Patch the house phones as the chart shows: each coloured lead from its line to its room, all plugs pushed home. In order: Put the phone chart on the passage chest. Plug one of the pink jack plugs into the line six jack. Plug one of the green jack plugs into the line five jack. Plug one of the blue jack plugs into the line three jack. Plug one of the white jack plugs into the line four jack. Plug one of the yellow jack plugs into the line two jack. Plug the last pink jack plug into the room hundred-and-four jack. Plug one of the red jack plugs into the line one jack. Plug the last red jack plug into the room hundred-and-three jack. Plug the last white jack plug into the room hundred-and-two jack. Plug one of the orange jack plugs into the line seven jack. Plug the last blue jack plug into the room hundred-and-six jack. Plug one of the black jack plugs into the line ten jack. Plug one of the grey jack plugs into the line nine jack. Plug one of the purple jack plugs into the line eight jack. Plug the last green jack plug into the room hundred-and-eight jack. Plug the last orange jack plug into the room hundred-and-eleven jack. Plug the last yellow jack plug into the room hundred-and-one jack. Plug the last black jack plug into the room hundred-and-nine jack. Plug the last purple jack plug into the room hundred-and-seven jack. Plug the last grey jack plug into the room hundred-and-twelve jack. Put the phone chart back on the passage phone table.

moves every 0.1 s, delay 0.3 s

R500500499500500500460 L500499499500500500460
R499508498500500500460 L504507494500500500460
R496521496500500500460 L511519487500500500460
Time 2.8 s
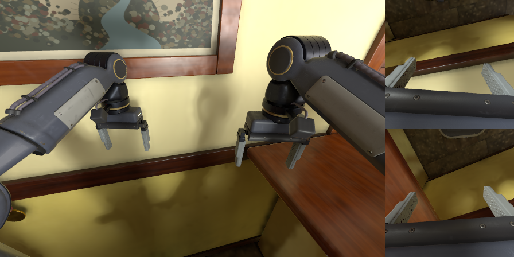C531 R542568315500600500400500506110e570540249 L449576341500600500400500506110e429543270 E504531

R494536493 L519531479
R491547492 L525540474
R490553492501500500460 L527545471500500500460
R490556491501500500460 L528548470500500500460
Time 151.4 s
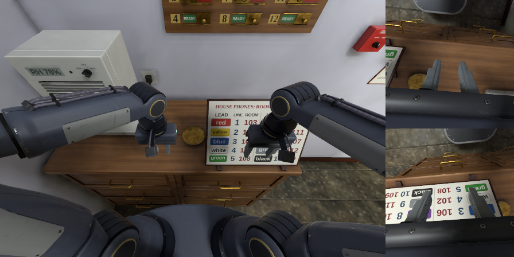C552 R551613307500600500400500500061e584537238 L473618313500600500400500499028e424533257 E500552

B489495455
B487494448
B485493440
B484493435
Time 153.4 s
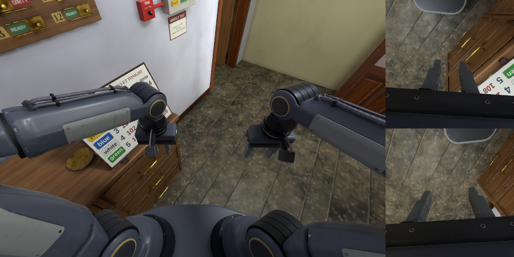C552 R551613307500600500400500500061e583537241 L473618313500600500400500499028e423533257 E500552

B488494452
B490495459
B492496466
B494497476
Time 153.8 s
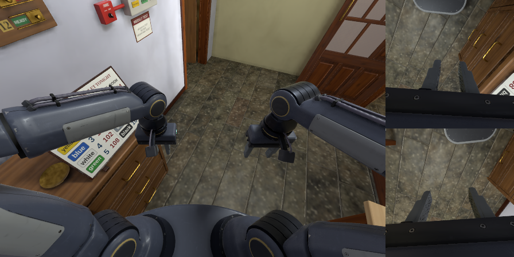C552 R551613307500600500400500500061e584537238 L473618313500600500400500499028e424533258 E500552

B496498485
B498500493
B500499495
B501497490
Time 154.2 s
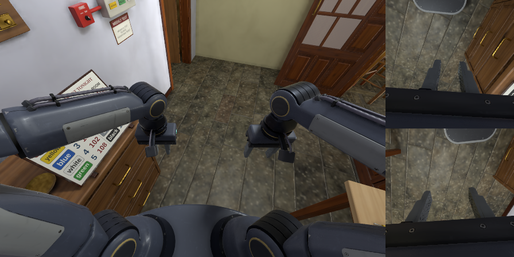C552 R551613307500600500400500500061e583537239 L473618313500600500400500499028e424533258 E500552

B501494482
B501492474
B501489466
B501487458
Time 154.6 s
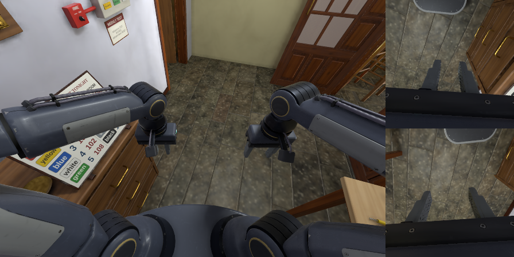C552 R551613307500600500400500500061e584537238 L473618313500600500400500499028e424533258 E500552

B501485451
B501483443
B502480437
B502479433
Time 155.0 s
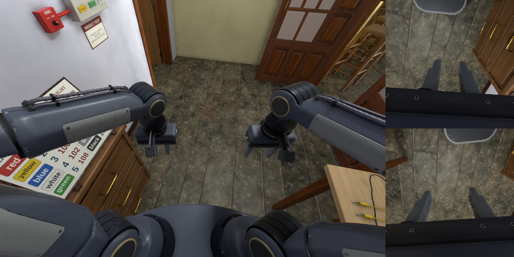C552 R551613307500600500400500500061e583537240 L473618313500600500400500499028e423533256 E500552

B501477427
B501476422
B501475417
B502474414
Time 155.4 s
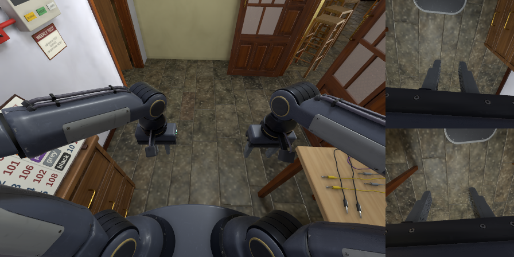C552 R551613307500600500400500500061e584537238 L473618313500600500400500499028e424533257 E500552

B501473413
B501473414
B501473413
B502473412
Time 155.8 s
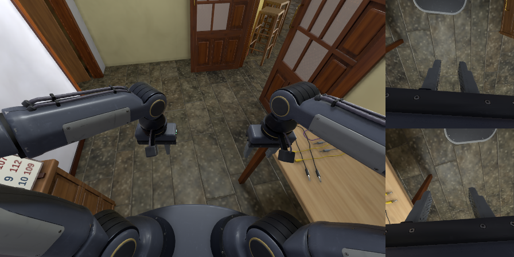C552 R551613307500600500400500500061e584537238 L473618313500600500400500499028e424533258 E500552

B502474415
B501475417
B501475419
B501475420
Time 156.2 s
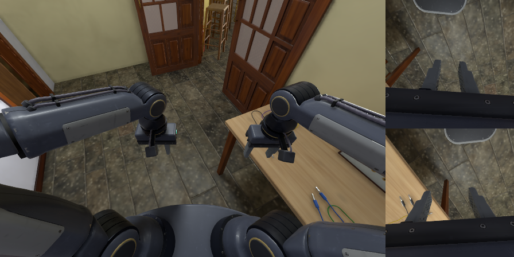C552 R551613307500600500400500500061e582537240 L473618313500600500400500499028e422533255 E500552

B502477426
B502479430
B501480435
B501482443
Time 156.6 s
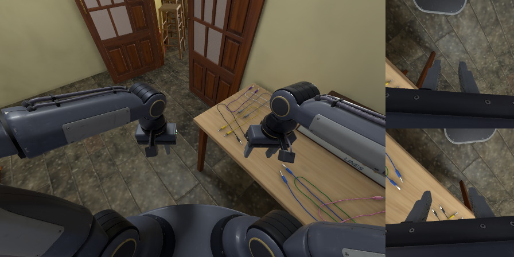C552 R551613307500600500400500500061e582537240 L473618313500600500400500499028e422533256 E500552

B501484448
B501487457
B501489465
B501491471
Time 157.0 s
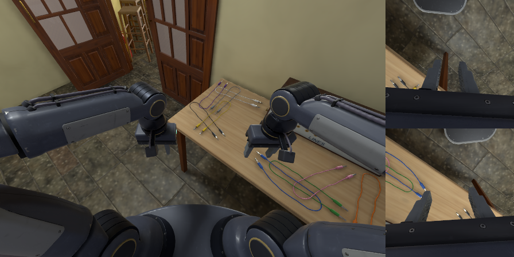C552 R551613307499600500400499500061e583537238 L473618313500600500400500499028e424533258 E500552

B501494480
B500497488
B501498494
B506498490
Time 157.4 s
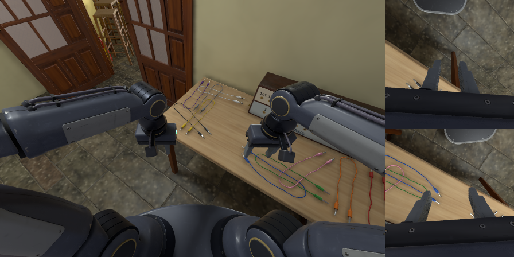C552 R551613307499600500400499500061e583537238 L473618313500600500400500499028e424533258 E500552

B513495478
B521491463
B528487450
B535484439
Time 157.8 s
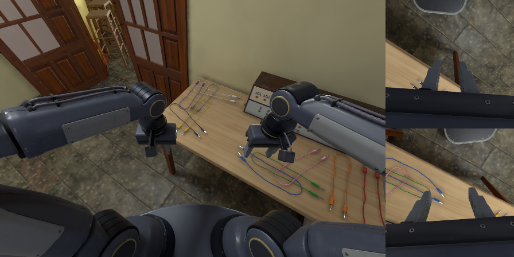C552 R551613308500600500400500500061e584537239 L473618313500600500400500499028e424533257 E500552

B539482431
B542480424
B543479422
B544478420
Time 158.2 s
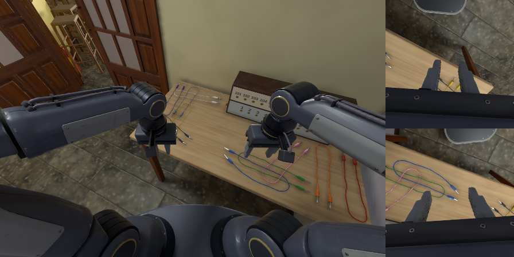C552 R551613307500600500400500500061e584537239 L473618313500600500400500499028e424533258 E500552

B543479422
B540481427
B536483434
B531486444
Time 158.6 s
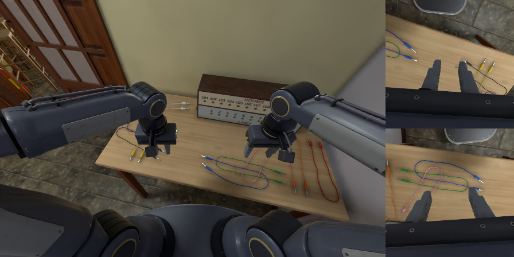C552 R551613307500600500400500500061e584537238 L473618313500600500400500499028e424533257 E500552

B525489455
B517492470
B509496484
hold
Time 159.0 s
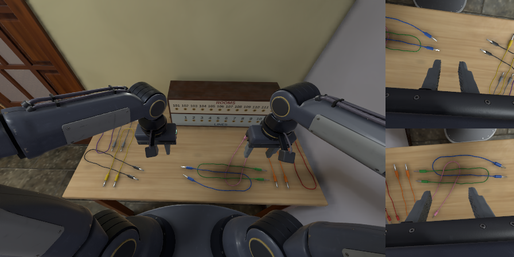C552 R551613307499600500400499500061e583537237 L473618312500600500400500499028e423533255 E500552

hold
hold
hold
hold
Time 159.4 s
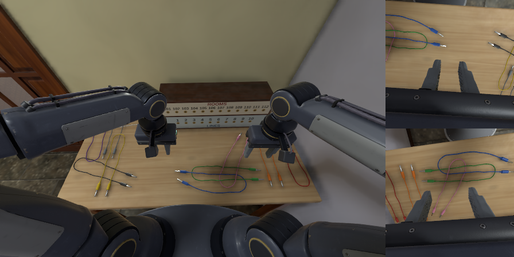C552 R551613307499600500400499500061e584537238 L473618312500600500400500499028e424533257 E500552

hold
hold
R508495499506500500468 L489496498503500500500
R518491500512500500500 L476493496506500500500
R527486499518500500500 L462488493509500500500
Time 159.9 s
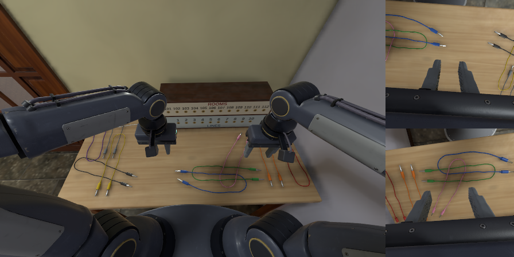C552 R551613307500600500400500500061e584537238 L473618313500600500400500499028e424533258 E500552

R531484499520500499500 L454485492511500500500
R528485500519500499500 L449484493512500500500
R521489500514500499500 L449485494512500500500
R511494501 L450485495512500501500
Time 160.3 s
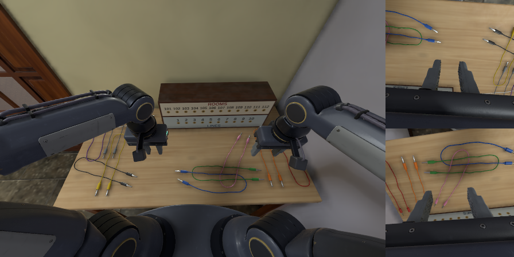C552 R558610307499599514400499500050e587541227 L465616312500600507400500499028e419534248 E500552

R503498501502500500500 L453485495512500501500
L460487496510500501500
L472492497506500500500
L485495498503500500500
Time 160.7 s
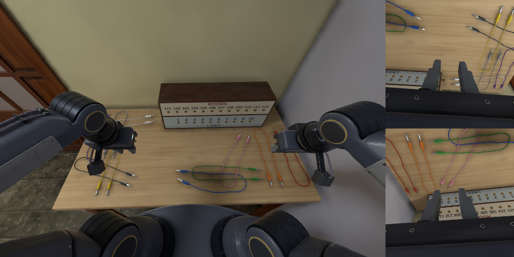C552 R567605308500594534400500500029e590549214 L444609309500597524400501500028e413541225 E500552

hold
hold
hold
hold
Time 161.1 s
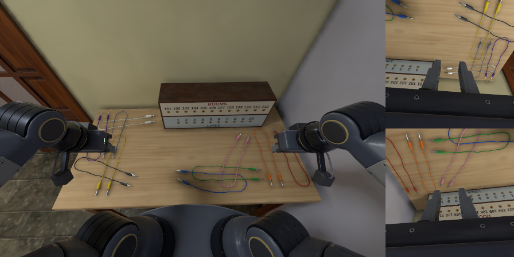C552 R567605308500594534400500500029e590549214 L432605308501594534400501500028e412548212 E500552

L500500501
R501500501
L500500501
hold
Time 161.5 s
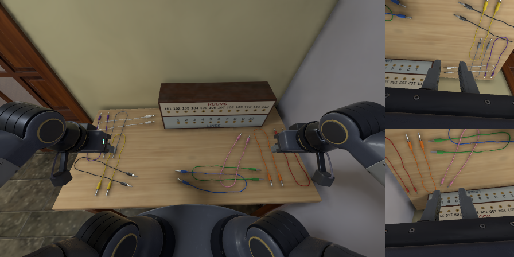C552 R567605308500594534400500500029e590549214 L432605308500594534400500500028e412548212 E500552

hold
R499509509501502500500 L490498496498500500500
R499519521502505500500 L478496491495501500500
R498530533502508500500 L464493485492501500500e498504494
R498537541503511499500 L455492481489502501500e499503496
